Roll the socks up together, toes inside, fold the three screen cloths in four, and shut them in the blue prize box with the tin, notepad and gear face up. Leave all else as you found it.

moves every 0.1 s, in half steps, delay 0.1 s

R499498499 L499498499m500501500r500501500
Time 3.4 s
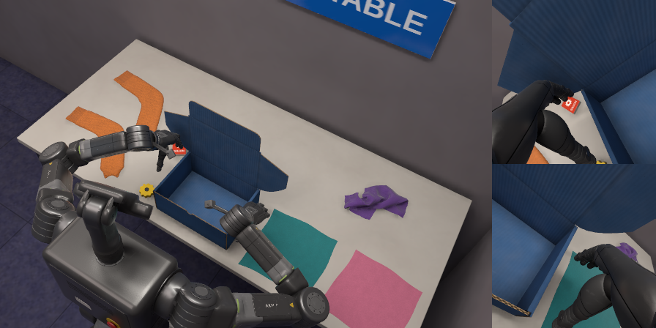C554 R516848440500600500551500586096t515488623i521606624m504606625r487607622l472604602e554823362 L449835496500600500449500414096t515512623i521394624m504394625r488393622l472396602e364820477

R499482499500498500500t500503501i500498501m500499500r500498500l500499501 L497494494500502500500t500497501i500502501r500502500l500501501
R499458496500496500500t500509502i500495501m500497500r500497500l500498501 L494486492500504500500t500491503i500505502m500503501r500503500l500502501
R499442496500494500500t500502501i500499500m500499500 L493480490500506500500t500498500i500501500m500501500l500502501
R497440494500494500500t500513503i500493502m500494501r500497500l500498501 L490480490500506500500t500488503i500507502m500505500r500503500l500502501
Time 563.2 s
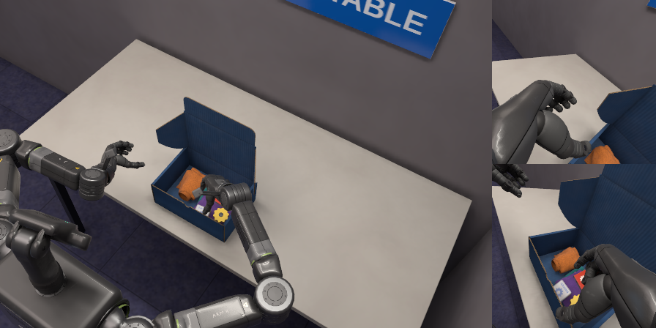C554 R480830452467594497479495598049t515503625i515590626m506544574r490540566l478539560e528788356 L424815481568557546557500418066t515494625i521413626m504413626r487412622l473410609e335793466

R492514511504472490500e489506531
R492516511503470492500
R493516513503470492500
R493514513503470492500
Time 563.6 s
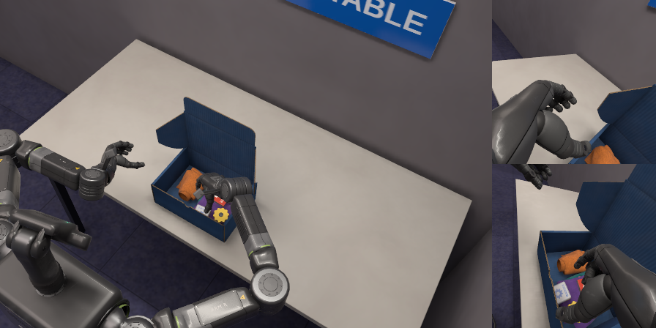C554 R479833454474596493459495591049t515503625i515590626m506544574r490540566l478539560e525790362 L424815481568557546557500418066t515494625i521413626m504413626r487412622l473410609e335793467

R493516510504472490500
R492518511504472490500
R493518513503470489500
R492518511501470490500
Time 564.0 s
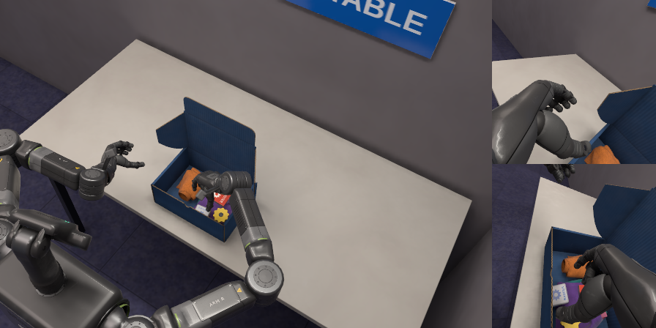C554 R478837457483598491440497580049t515503625i515590626m506544574r490540566l478539560e522793369 L424815481568557546557500418066t515494625i521413626m504413626r487412622l473410609e335793467

R493518510503472492500
R493518510503472492500
R494518511504472490500
R493518513503470489500e475500534
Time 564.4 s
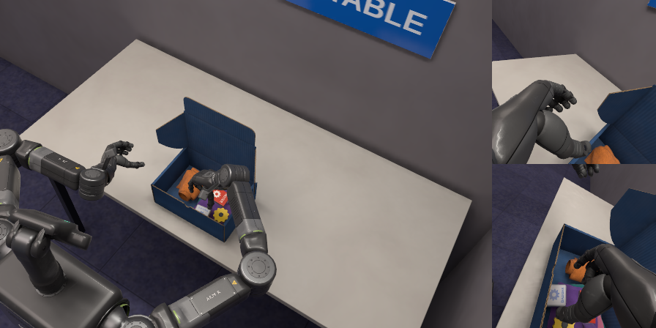C554 R477841460491599490425500566049t515503625i515590626m506544574r490540566l478539560e517795375 L424815481568557546557500418066t515494625i521413626m504413626r487412622l473410609e335793467

R493520510501470490500e473500535
R492520511503470492500e472502534
R493520510503474492500
R497512506503484494500
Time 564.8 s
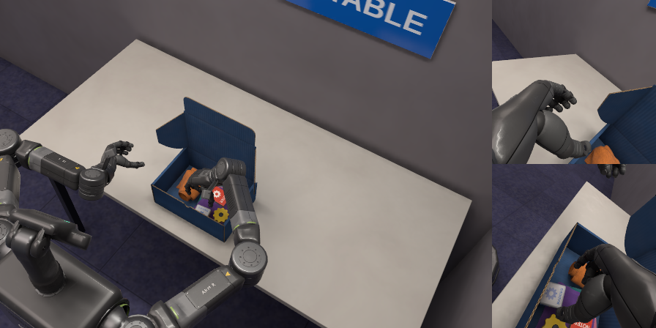C554 R475846463500600491413504549049t515503625i515590626m506544574r490540566l478539560e512796382 L424815481568557546557500418066t515494625i521413626m504413626r487412622l473410609e335793466

R500504500500494497500
hold
R500496497
L500498497
hold
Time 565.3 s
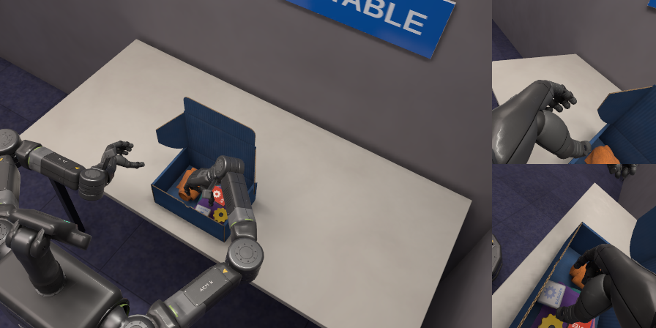C554 R475847463501600491412505547049t515503625i515590626m506544574r490540566l478539560e511796383 L424815481568557546557500418066t515494625i521413626m504413626r487412622l473410609e335793466

hold
R503498497
hold
hold
hold
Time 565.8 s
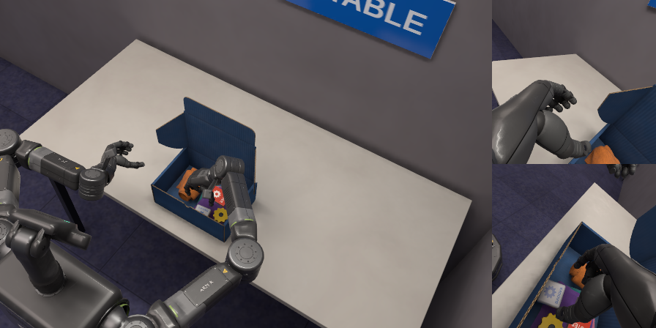C554 R476847463501600491412505547049t515503625i515590626m506544574r490540566l478539560e511796383 L424815481568557546557500418066t515494625i521413626m504413626r487412622l473410609e335793466

R500522497501498499500t500499500
R499546496t500504500i500495500m500500499r500500499l501500499
R499558496500496500500t500500499i500499500m501500500r499500500l501500500
R497552497t500503500i500496500m500500501r500500501
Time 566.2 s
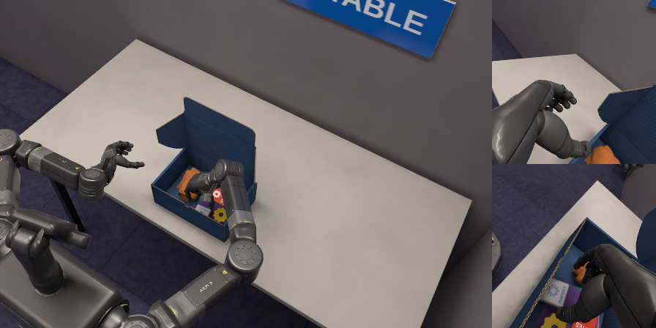C554 R476854463502600491411506546045t515505625i515587626m506544574r490540565l479539559e510800383 L424815481568557546557500418066t515494625i521413626m504413626r487412622l473410609e335793466

R497548497500496500500t499500500i500501500m500500501r500500501
R497542497t500505500i500495500m500500499r500500499
R500536497t500501500i500499500m500500499r500500499
R501532499t500502500i500498500
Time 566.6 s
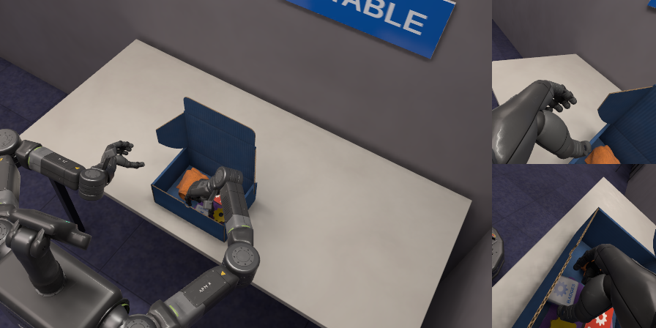C554 R475864463502600491410506544042t515508624i515585626m506544574r490540566l479539560e508805384 L424815481568557546557500418066t515494625i521413626m504413626r487412622l473410609e335793466

R501530499t500508500i500492500m500500498r500500499l500500498
R500528497t500501500i500499500m500500501r500500501l500501500e494510503
R500524497i500503500m500500501r500500501l500500501
R500518497l500500501
